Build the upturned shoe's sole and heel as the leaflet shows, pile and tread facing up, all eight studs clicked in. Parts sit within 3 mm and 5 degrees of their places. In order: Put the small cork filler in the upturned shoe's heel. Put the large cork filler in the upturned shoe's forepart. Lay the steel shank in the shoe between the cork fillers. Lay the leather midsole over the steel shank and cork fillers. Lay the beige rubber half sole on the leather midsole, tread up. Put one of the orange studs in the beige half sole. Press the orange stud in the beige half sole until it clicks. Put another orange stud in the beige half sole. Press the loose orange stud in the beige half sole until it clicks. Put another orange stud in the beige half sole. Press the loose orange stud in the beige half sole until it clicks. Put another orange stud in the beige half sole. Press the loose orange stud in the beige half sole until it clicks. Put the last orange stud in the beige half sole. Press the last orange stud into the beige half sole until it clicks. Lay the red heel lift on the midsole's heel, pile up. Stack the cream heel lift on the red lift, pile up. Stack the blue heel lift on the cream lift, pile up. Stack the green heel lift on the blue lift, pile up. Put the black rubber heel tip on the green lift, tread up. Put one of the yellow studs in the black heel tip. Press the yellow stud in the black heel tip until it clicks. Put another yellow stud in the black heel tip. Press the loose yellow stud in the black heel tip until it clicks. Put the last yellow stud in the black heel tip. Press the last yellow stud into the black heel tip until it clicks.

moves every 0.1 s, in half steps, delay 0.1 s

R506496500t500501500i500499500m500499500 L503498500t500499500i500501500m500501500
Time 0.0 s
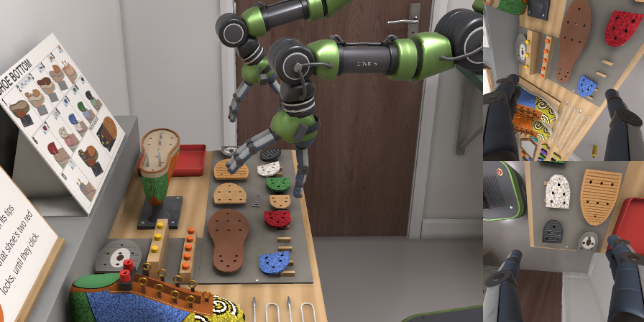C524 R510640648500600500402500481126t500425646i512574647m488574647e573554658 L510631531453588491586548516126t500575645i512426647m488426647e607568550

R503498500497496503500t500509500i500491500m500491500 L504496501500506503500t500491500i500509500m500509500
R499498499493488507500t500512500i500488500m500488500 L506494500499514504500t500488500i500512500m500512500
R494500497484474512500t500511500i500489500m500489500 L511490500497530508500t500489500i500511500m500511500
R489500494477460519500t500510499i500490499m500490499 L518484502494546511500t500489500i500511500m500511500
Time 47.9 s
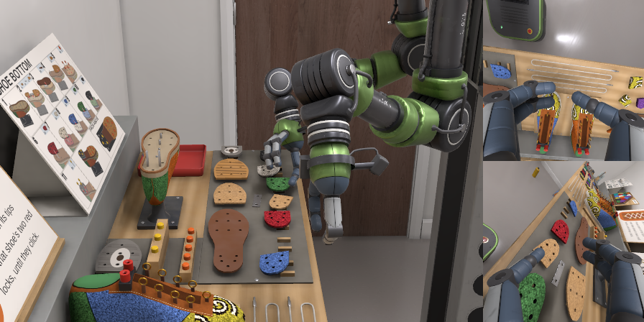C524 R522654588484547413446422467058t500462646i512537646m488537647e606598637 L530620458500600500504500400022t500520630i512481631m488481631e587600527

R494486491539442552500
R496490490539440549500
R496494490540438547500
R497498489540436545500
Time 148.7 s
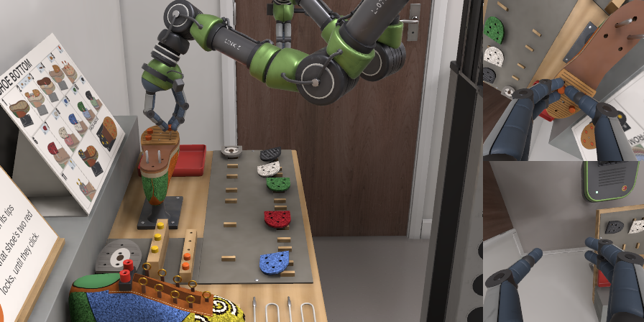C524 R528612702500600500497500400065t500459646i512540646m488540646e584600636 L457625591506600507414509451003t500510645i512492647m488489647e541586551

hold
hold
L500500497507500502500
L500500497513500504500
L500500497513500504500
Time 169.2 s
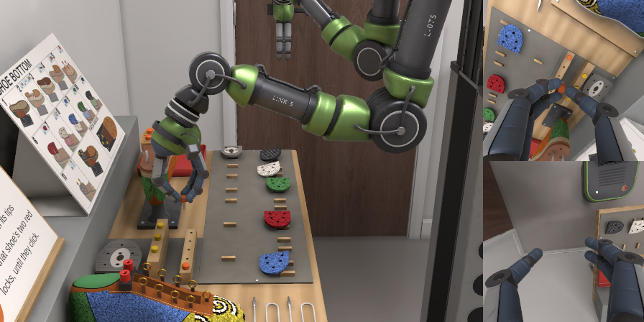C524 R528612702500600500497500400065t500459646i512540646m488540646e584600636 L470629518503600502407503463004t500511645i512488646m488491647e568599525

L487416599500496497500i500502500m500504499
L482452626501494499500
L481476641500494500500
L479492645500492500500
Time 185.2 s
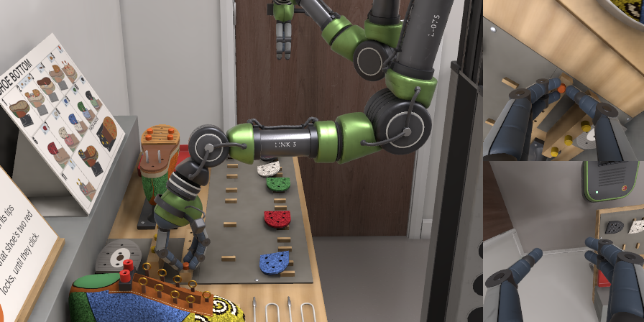C524 R528612702500600500497500400065t500459646i512540646m488540646e583600636 L470664509504600503413505452007t500512647i512487648m488489647e569599524

hold
Li500501500
L503506497t500496498i500502499m500502498
Lt500494498i500503499m500503498
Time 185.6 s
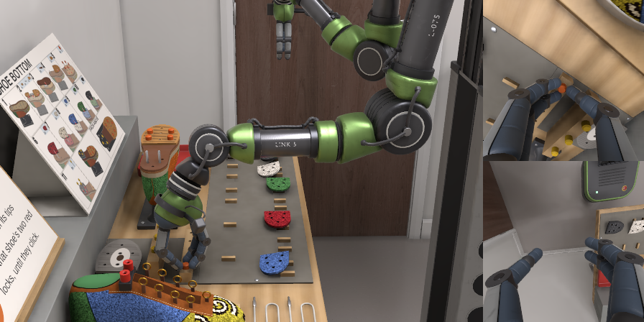C524 R528612702500600500497500400065t500459646i512540646m488540646e583600636 L470664509504600503413505452006t500513646i512488647m488491647e569599524

hold
L503502497m500502499
L504498499t500496498
L504492499
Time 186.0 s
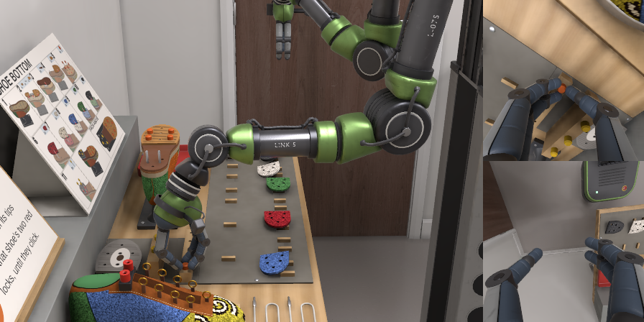C524 R528612702500600500497500400065t500459646i512540646m488540646e583600636 L470664509504600503413505452005t500511645i512488646m488491646e569599524

L504484499
L504480499
Lt500497499
hold
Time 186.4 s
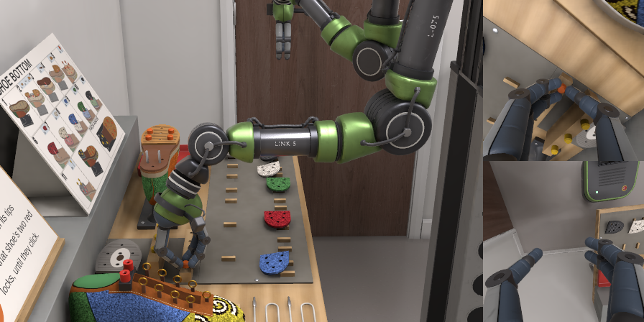C524 R528612702500600500497500400065t500459646i512540646m488540646e583600636 L470662509504600503413505452004t500511645i512489646m488491646e569599524

Lm500502500
L500498500
hold
hold
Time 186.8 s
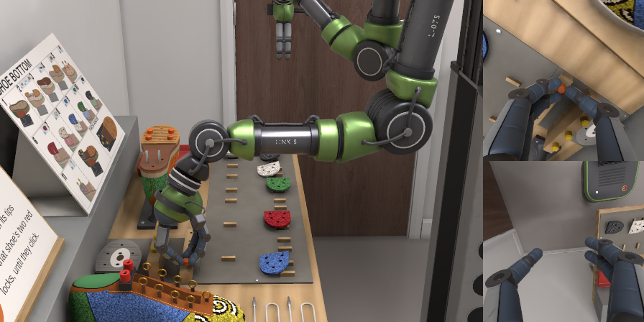C524 R528612702500600500497500400065t500459646i512540646m488540646e584600636 L470661509504600503413505451004t500511645i512488646m488491646e569599524

hold
hold
hold
hold
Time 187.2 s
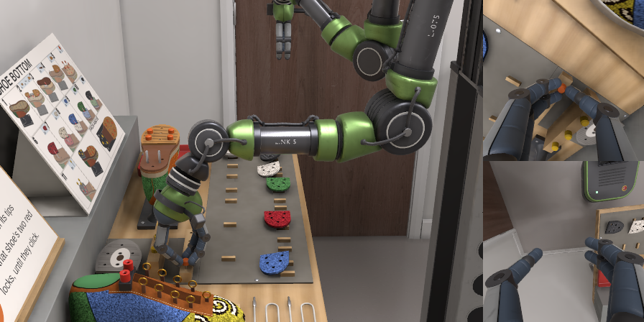C524 R528612702500600500497500400065t500459646i512540646m488540646e584600636 L470661509504600503413505451004t500511645i512488646m488491647e569599524

L501474501
L501446501
L501410501
L503384500500502500500
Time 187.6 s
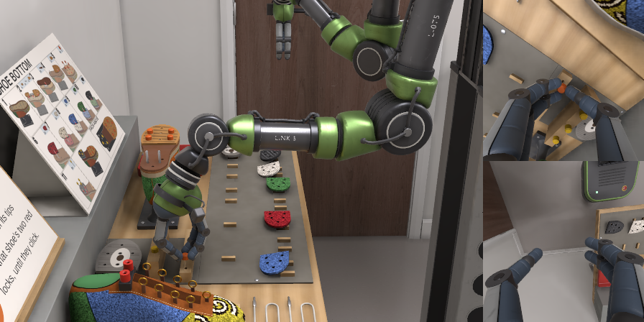C524 R528612702500600500497500400065t500459646i512540646m488540646e584600636 L470657509504600503413504451004t500511645i512488646m488491647e569599524

L501366499
L501358499
L501356507
L498362521i500504499m500502499
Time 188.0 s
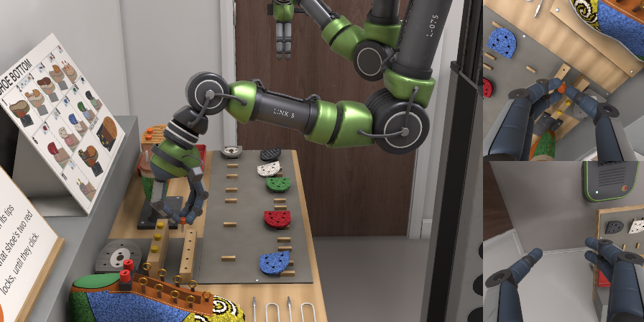C524 R528612702500600500497500400065t500459646i512540646m488540646e584600636 L470636509503600502412504452004t500511645i512488646m488491647e568599523

L492382552
L484408585
L478442613
L475468630
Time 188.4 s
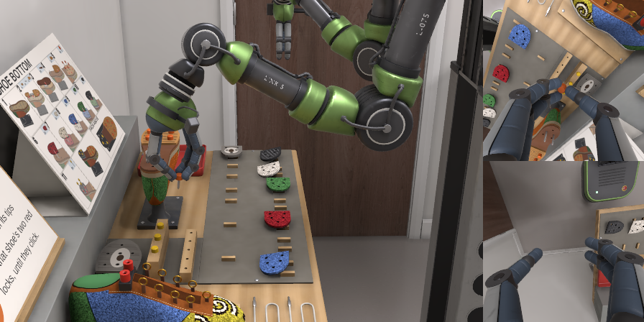C524 R528612702500600500497500400065t500459646i512540646m488540646e584600636 L468618518503600502412504452004t500511645i512489647m488491646e561598524

L475488638500498500500
L475496641
L475500641
L475500641
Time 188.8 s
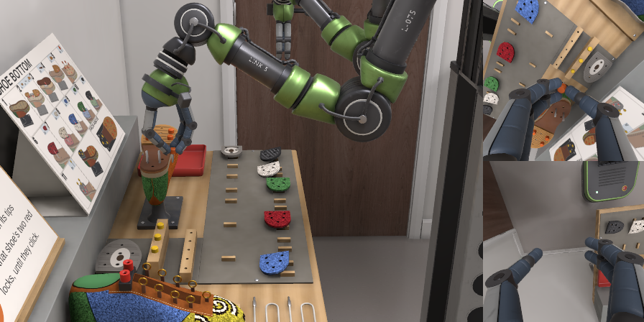C524 R528612702500600500497500400065t500459646i512540646m488540646e584600636 L464616540503600502413504452004t500511645i512489647m488491646e555595530

L475500638
L475500641
L475500641
L475498641
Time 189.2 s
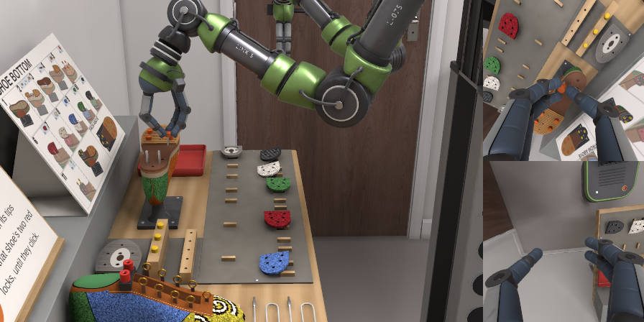C524 R528612702500600500497500400065t500459646i512540646m488540646e584600636 L459616562504600502413504451004t500511645i512489647m488491646e548592539

L476498640501498499500
L475498638
L475500638
L475502638
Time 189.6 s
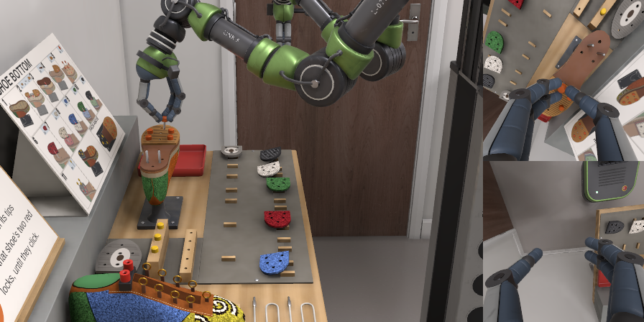C524 R528612702500600500497500400065t500459646i512540646m488540646e584600636 L454616585505600502413505451004t500511645i512489647m488491646e540586550

L477510631501500501500
L480522617
L487536582
L494544545
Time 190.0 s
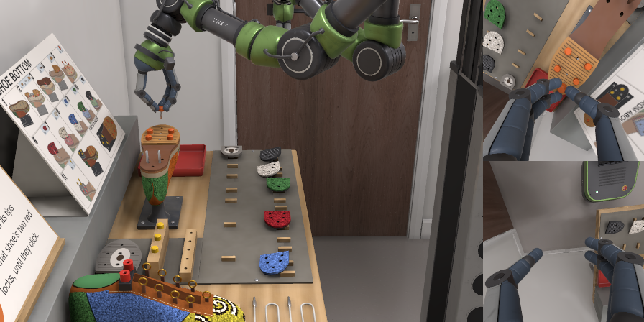C524 R528612702500600500497500400065t500459646i512540646m488540646e584600636 L450618606505600502413505451004t500511645i512489647m488491646e533576562

L498536516
L501520501
hold
hold
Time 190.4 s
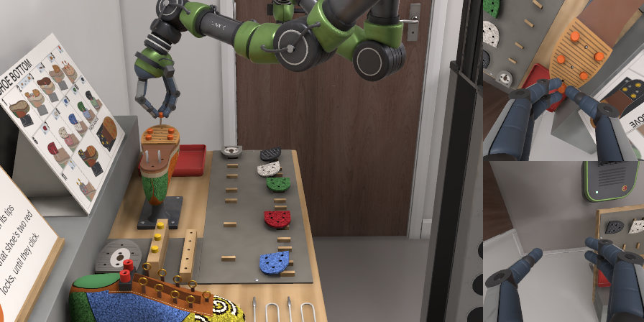C524 R528612702500600500497500400065t500459646i512540646m488540646e584600636 L449624609504600502413505450004t500511645i512489647m488491646e531573565

hold
L500502500506500494500
L500504500510500490500
L499504499510500490500
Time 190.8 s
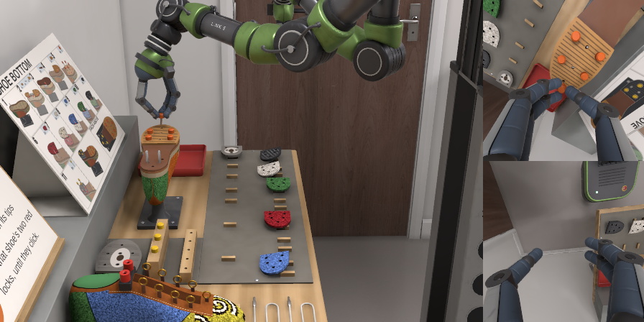C524 R528612702500600500497500400065t500459646i512540646m488540646e584600636 L449624610505600503413506451004t500511645i512489647m488491646e531573565

L500502497507500493500
L500502497
L503502497
L504506499
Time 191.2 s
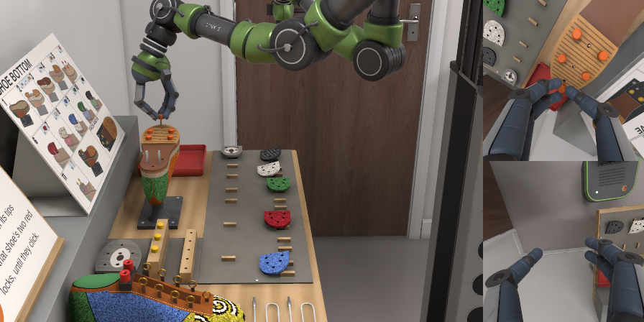C524 R528612702500600500497500400065t500459646i512540646m488540646e584600636 L449625610509599507414512451004t500511645i512489647m488491646e530572564

L503508497
L503510497
L503508497
L503506497
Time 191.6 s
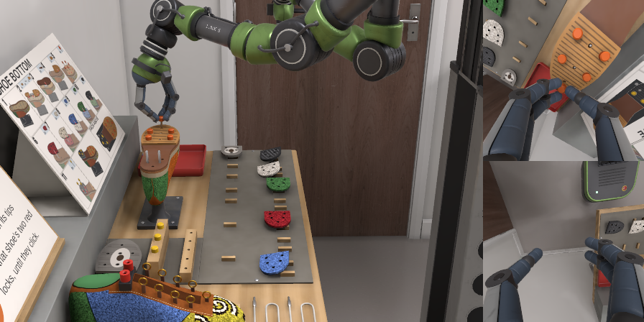C524 R528612702500600500497500400065t500459646i512540646m488540646e584600636 L449626610509599507414512451004t500511645i512489647m488491646e530572564

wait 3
L501498499
hold
L501498499499500501500
L503500497496500504500
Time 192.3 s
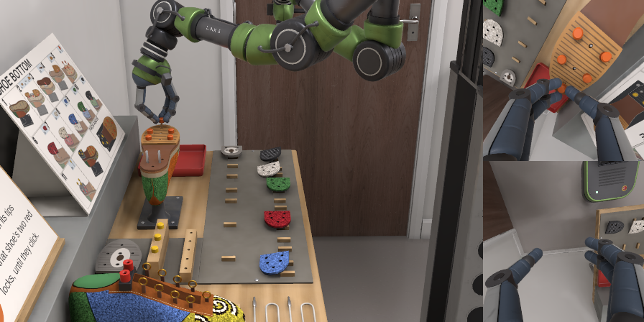C524 R528612702500600500497500400065t500459646i512540646m488540646e584600636 L449627610509599507414512451004t500511645i512489647m488491646e530572564

L503504497496500507500
L503506497494500508500
L503508497494500508500
L501514499
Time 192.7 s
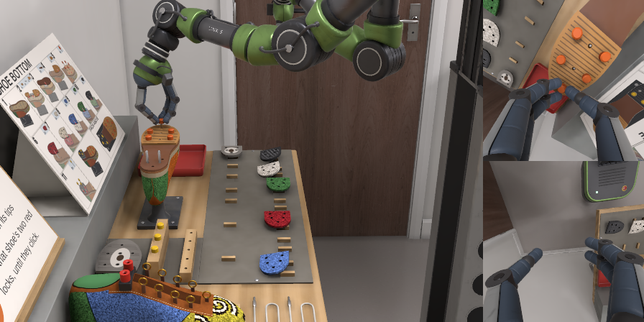C524 R528612702500600500497500400065t500459646i512540646m488540646e584600636 L449628610507600505413508451004t500511645i512489647m488491646e531573564

L501516499496500504500
hold
hold
L503500497
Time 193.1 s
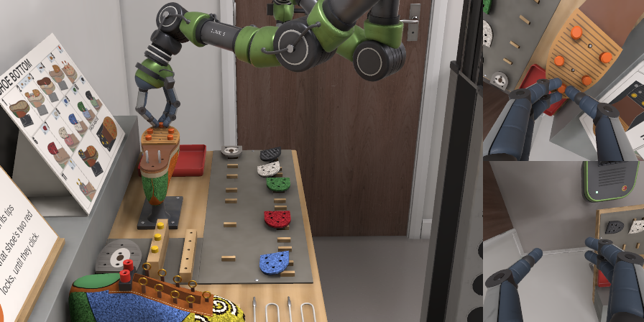C524 R528612702500600500497500400065t500459646i512540646m488540646e584600636 L449630610504600502413505451004t500511645i512489647m488491646e531573565

hold
hold
hold
hold
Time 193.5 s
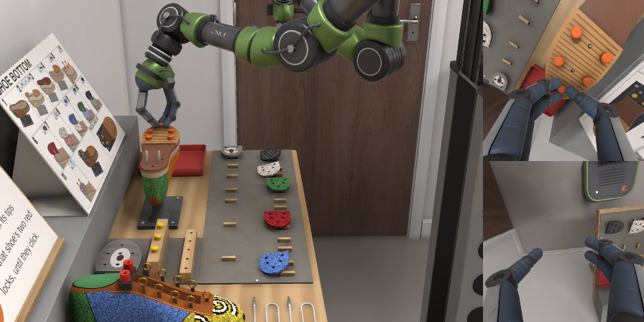C524 R528612702500600500497500400065t500459646i512540646m488540646e584600636 L449631610504600502413504451004t500511645i512489647m488491646e531573565

hold
L501498496
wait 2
Lt500499500i500502499m500501500
Lt500501500i500501500m500501500
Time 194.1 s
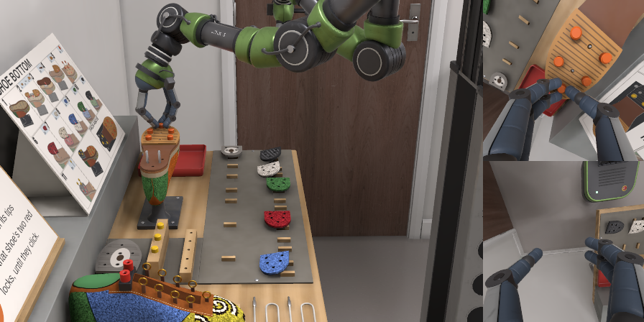C524 R528612702500600500497500400065t500459646i512540646m488540646e584600636 L449630609504600502413504451004t500511645i512489647m488491646e531573565

Lt500502500i500498500m500498500
Lt500503500i500497500m500497500
Lt500503500i500496500m500495500
hold
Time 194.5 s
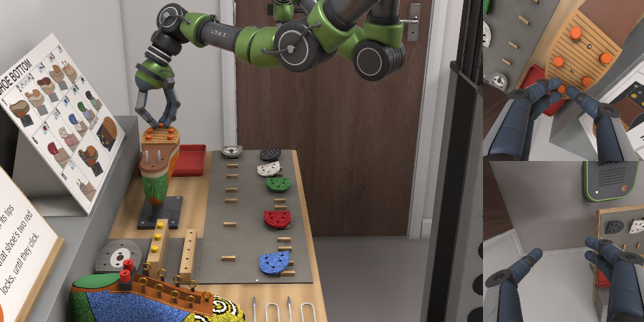C524 R528612702500600500497500400065t500459646i512540646m488540646e584600636 L449630609504600502413504451007t500513645i512488647m488490646e531573565

Li500497500
Li500499500
hold
L503494497
L506486500
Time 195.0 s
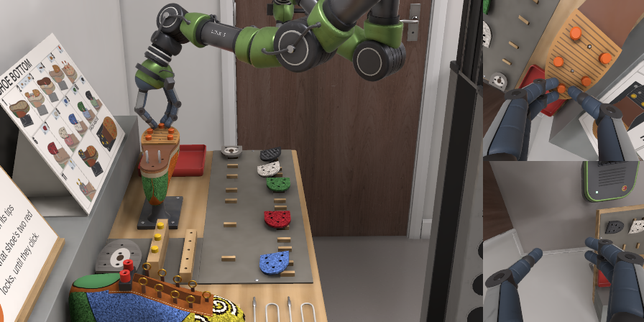C524 R528612702500600500497500400065t500459646i512540646m488540646e584600636 L449630609504600502413504451013t500515645i512484647m488486647e531573565

L508476503m500499500
L517474509t500501500m500498500
L528478515
L531490515
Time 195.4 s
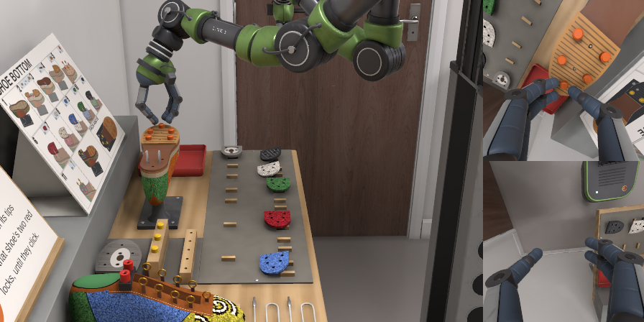C524 R528612702500600500497500400065t500459646i512540646m488540646e584600636 L450627610504600502413504451014t500516645i512484647m488485647e532573565

L522500509
L513510502
L506516500
L503518497
